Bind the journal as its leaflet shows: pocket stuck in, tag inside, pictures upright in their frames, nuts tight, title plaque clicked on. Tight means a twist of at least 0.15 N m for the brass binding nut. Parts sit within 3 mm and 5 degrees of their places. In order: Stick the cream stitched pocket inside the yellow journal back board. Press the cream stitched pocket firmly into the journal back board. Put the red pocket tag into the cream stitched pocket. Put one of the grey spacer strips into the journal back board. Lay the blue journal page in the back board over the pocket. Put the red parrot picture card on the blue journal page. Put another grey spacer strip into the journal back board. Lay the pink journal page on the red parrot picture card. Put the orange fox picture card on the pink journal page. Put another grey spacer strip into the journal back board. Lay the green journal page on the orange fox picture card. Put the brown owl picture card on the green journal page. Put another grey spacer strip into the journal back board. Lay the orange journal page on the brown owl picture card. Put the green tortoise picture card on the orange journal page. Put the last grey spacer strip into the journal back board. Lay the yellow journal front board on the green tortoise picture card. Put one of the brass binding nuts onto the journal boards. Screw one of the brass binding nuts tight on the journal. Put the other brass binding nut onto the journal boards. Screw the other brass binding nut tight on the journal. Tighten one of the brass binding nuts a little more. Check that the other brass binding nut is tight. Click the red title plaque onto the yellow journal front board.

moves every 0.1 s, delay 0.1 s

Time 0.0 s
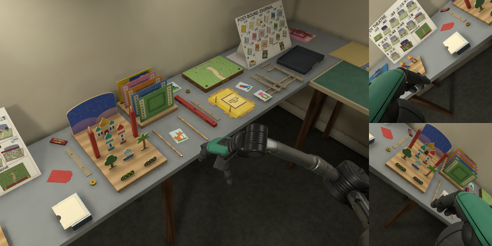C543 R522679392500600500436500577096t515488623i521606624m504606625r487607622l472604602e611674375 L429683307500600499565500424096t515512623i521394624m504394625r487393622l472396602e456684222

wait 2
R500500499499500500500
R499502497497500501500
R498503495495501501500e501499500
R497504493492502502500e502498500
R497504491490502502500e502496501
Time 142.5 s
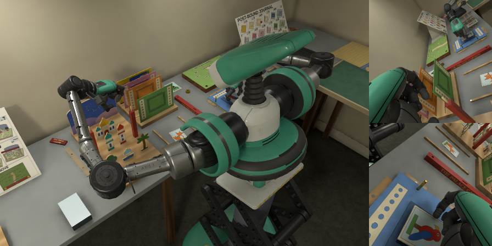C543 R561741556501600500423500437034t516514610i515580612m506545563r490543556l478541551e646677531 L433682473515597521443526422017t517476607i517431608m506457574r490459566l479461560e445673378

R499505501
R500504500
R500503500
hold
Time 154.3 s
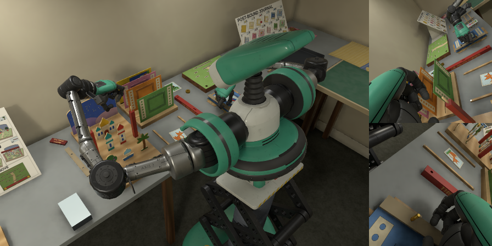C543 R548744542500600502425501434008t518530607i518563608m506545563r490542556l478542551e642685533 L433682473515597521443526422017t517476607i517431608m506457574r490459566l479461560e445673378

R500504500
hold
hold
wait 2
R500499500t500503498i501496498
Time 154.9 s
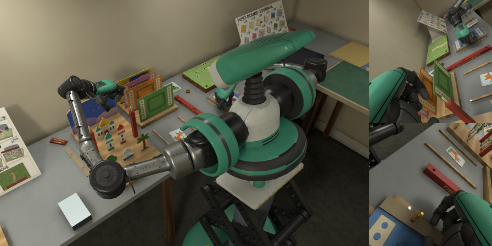C543 R548746542500600502425501434008t517530607i518563608m506545563r490543556l478542551e642685533 L433683473515597521443526422017t517476607i517431608m506457574r490459566l479461560e445673378

Rt500500499i500499500
R500498500t500499500i500501500
R500496500t500498500i500502500
R500487500t500497501i500503500
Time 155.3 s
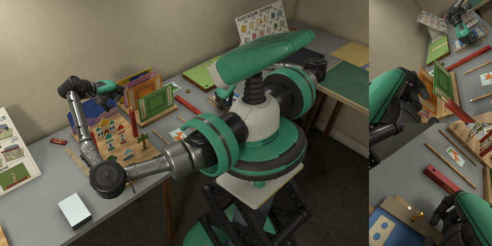C543 R548745542500600502425501434009t518529606i518563608m506545563r490543556l478542551e642685533 L433683473515597521443526422017t517476607i517431608m506457574r490459566l479461560e445673378

R500478500t499495501i499506500m500499504r500500503l500499501
R500472500t499496500m500499507r500498506l501498505
R501473499m500499507r500499504l500498504
R500482500m500500506r500497504l501498506
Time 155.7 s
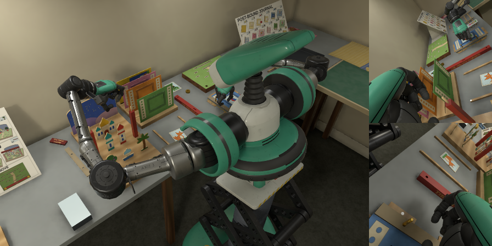C543 R548737542500600502425501434017t517524607i517569608m506543568r490542560l478540554e643683533 L433682473515597521443526422017t517476607i517431608m506457574r490459566l479461560e445673378

Rm500500504r500498504
Rl501500504
hold
Rm500500501r500501502l500500501
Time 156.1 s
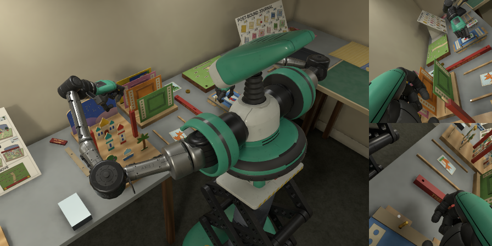C543 R548734542500600502425501434017t517524607i517569608m506543573r490540565l479539559e643682533 L433683473515597521443526422017t517476607i517431608m506457574r490459566l479461560e445673378

Rt501500501i500501502
Rt501495508i500508510m499501512
Rt501482516i501522516m498511532
Rt500471515i505530513m499540547
Rt500472508i505523506m501559537
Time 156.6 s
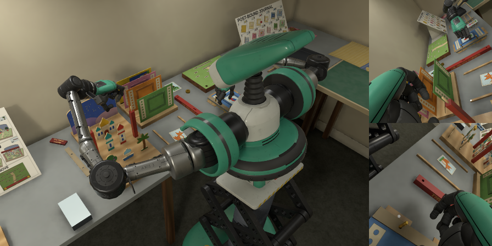C543 R548734542500600502425501434039t518513620i517586623m505548598r490540566l478539560e643682533 L433683473515597521443526422017t517476607i517431608m506457574r490459566l479461560e445673378

Rt498481501i505510501m502544517
Ri503505499m502526501
Rt498497499m500510499
hold
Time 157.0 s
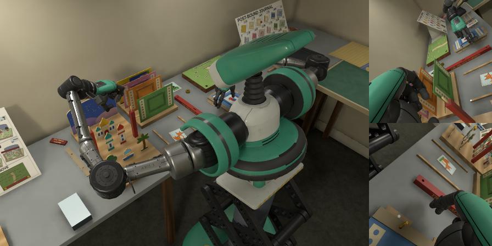C543 R548734542500600502425501434096t516488623i523605625m507602625r490540566l478539560e643682533 L433683473515597521443526422017t517476607i517431608m506457574r490459566l479461560e445673378

R500499500t499506501i500493501m500491500
R498497500500501500500t500511501i500488501m500487500
R492491501500504500500t500512501i500488500m500488500
R483483502500509500500t500512500i500489500m500489500
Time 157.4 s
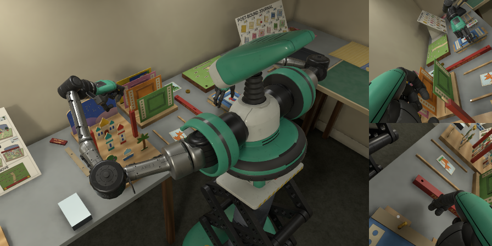C543 R548733542500600502424501435084t515496624i523595626m506595625r490540566l478539560e643682533 L433682473515597521443526422017t517476607i517431608m506457574r490459566l479461560e445673378

R473474503500514500500t499512500i500488500m500488500
R465466503500518500500t500512500i500488500m500488500
R460461504500520500500t500512500i500489500m500488500
R457459505500521500500t500511500i500488500m500488500
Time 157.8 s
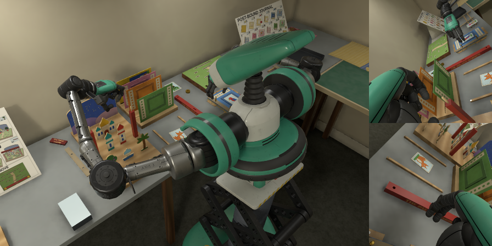C543 R536722543501600501412501452055t515511624i523581625m506580625r490540566l478539560e637687537 L433682473515597521443526422017t517476607i517431608m506457574r490459566l479461560e445673378

R456458505500522500500t500510500i500488500m500488500
R457457505501522501500t500509500i500488500m500488500
R456459505501522501500t500510500m500495500e454494516
R455462505500522501500t500510500i500494500m500495500
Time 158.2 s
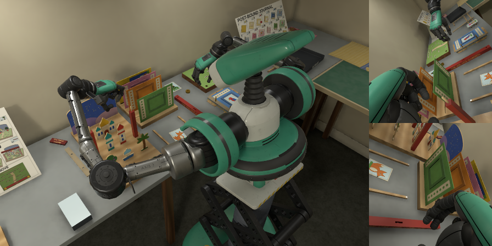C543 R519705545501600501402501480027t515523625i523566626m506565625r490540566l478539560e620690544 L433683473515597521443526422017t517476607i517431608m506457574r490459566l479461560e445673378

R452468505500523500500t500503499i500497499m500497499r500500499
R449477505501523500500t501514496i499490498m500490497r500500498l501500498
R445487506501522501500t500503500i500499500m500499500r500499500l501500500
R442494506501522501500t501508498i500497499m500498499r500500499l500500499
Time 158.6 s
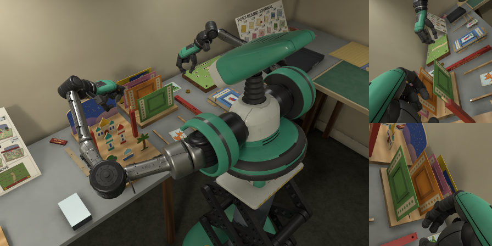C543 R499693547501600501401501511008t515535623i523558624m506558624r490540565l479539559e598686549 L433683473515597521443526422017t517476607i517431608m506457574r490459566l479461560e445673378

R441499507501522501500t499495502i501504501m500503502r500500501l500500501
R440500507501522501500t500497501m500502501
R440502507501522501500
R440502507501522501500
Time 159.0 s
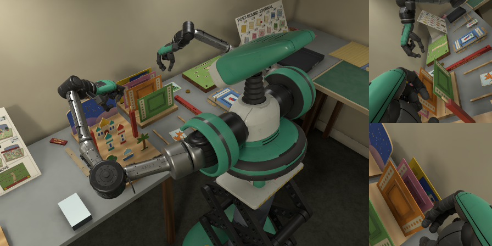C543 R475692550501600500409501541013t515533624i524561625m506561625r490540566l479539559e576682546 L433683473515597521443526422017t517476607i517431608m506457574r490459566l479461560e445673378

R442505507501522501500
R444510506501522501500
R452515506501520501500
R463518504501516501500e464487468
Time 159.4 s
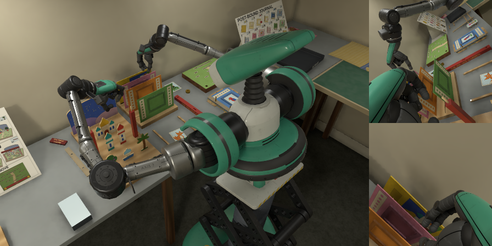C543 R451694553501600500425501566014t515533624i524561625m506562625r490540566l479539560e553675535 L433683473515597521443526422017t517476607i517431608m506457574r490459566l479461560e445673378

R476517504501512501500e476489476
R487512503501507501500e487492486
R495506503
hold
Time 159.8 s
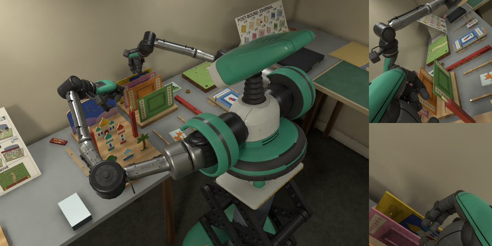C543 R442700554500600500436500577014t515533624i524561625m506562625r490540566l479539560e541670524 L433683473515597521443526422017t517476607i517431608m506457574r490459566l479461560e445673378

R500501500
hold
hold
R502507501e503502504
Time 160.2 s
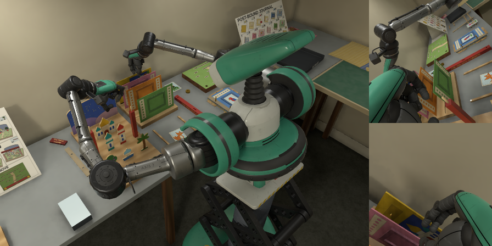C543 R442700554500600500436500577014t515533624i524561625m506562625r490540566l479539560e541669524 L433683473515597521443526422017t517476607i517431608m506457574r490459566l479461560e445673378

R503514501e506502507
R503520501e507503508
R502521500e506503507
R502518500e504504505
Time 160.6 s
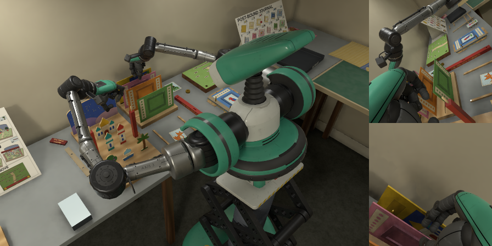C543 R443705554500600501436500577014t515533624i524561625m506562625r490540566l479539560e543670526 L433683473515597521443526422017t517476607i517431608m506457574r490459566l479461560e445673378

R501511500
R500505500
hold
hold
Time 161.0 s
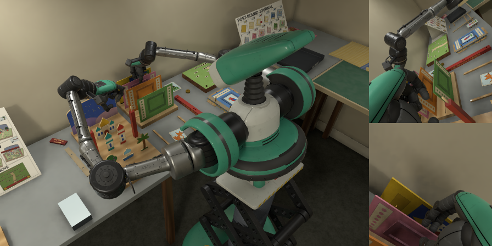C543 R443711554500600500436500577014t515533624i524561625m506562625r490540566l479539560e544672527 L433682473515597521443526422017t517476607i517431608m506457574r490459566l479461560e445673378

hold
Rt500504500i500495500m500495500
R501500500
R501501500t500504500i500494500m500495500
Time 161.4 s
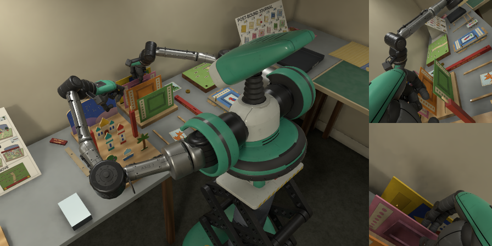C543 R443711554500600500436500577009t515535624i524559626m506559625r490540566l479539560e544672527 L433683473515597521443526422017t517476607i517431608m506457574r490459566l479461560e445673378

Rt500504500i500494500m500495500
Ri500494500m500495500
Rt500504500m500495500
Rt501513495i498493497m500495497r500500499l500500499
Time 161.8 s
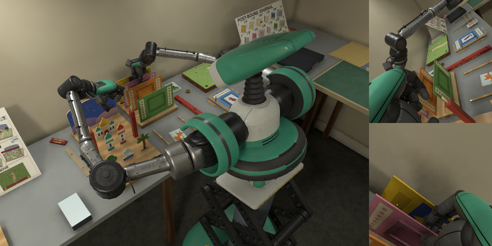C543 R443711554500600500436500577001t515537625i524553626m506553626r490540566l479539560e544672527 L433683473515597521443526422017t517476607i517431608m506457574r490459566l479461560e445673378

Rt502521491i497491495m499492495r500500497l500500497
Rt502517493i497493496m499494496l501500497
R500499500t502518493i497489496m499491496r500500497
R500497499t502518493i497488496m499490495r500500497l501501498
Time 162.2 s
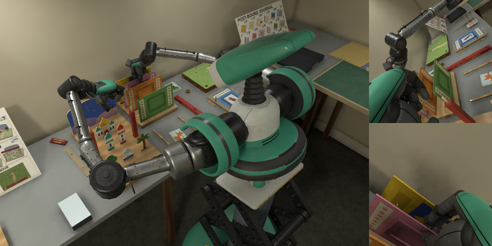C543 R443711554500600500436500577000t515541623i523553625m506553625r490540563l479539557e544672527 L433683473515597521443526422017t517476607i517431608m506457574r490459566l479461560e445673378

R500493500t502519492
R500489500t503521491i497488495m499490494r500501498l500501498
R500484500t503522490
R500479499t503523490i497487494m500489494r500501498l500501499e499485498
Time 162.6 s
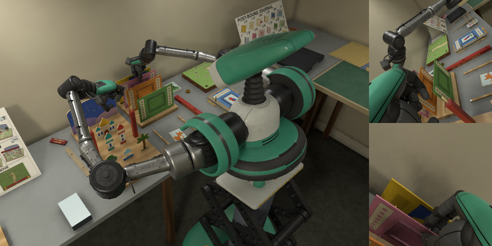C543 R443708554500600500436500577000t515540624i523552626m504552625r490541561l479540555e544671527 L433683473515597521443526422017t517476607i517431608m506457574r490459566l479461560e445673378

R500478499t504524489e499481498
R501482499t504525489i498486494m501489494r500501498l500500499e500484499
R501489500t504526488i498485494m501488494l500500499e499491499
Rt504527487i497485493m501488493
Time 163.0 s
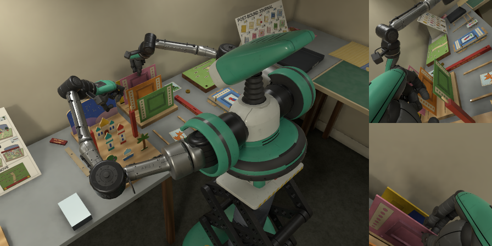C543 R443701554500600500436500577000t515540624i524552626m504552625r490542559l478541553e543665526 L433683473515597521443526422017t517476607i517431608m506457574r490459566l479461560e445674378

Rt504528486m501487492
Rt504529485i496484492
Rt504530485m500487492r499501499l500500499
hold
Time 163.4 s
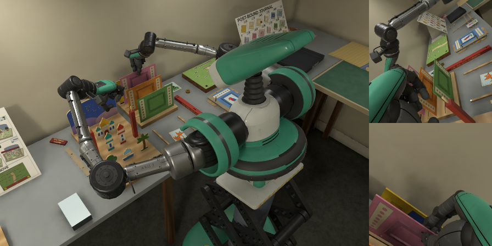C543 R443700554500600500436500577000t515541624i523552626m508552625r490542558l478541553e543664526 L433683473515597521443526422017t517476607i517431608m506457574r490459566l479461560e445673378

R502499501t504532484i496483492m496486492
R505499504t504533482m496485491r500500499l500501499
R513499511t504534482i495482491
R523499519
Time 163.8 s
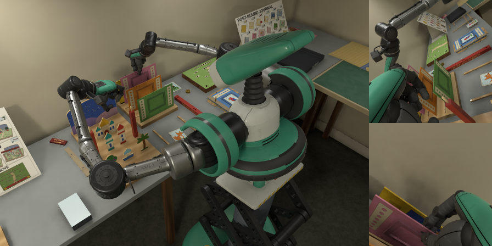C543 R444700555500600500436500576000t515541624i523552626m507552625r490543557l478541552e544664527 L433683473515597521443526422017t517476607i517431608m506457574r490459566l479461560e445673378

R533499528t505535480i495481490m498483489
R540499534
R545499537e541502528
R546499538e542501525
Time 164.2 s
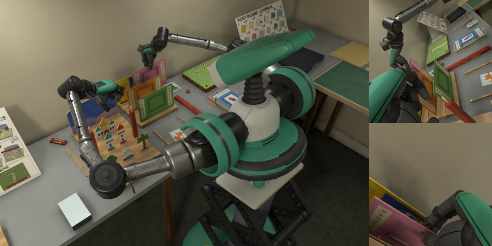C543 R458700567500600501436499577000t514541624i523551625m506552625r490542557l478542551e556666537 L433683473515597521443526422017t517476607i517431608m506457574r490459566l479461560e445673378

R546498538e541501520
R546499536498501500500e538503517
R547495530496503500500
R548496523492506500500
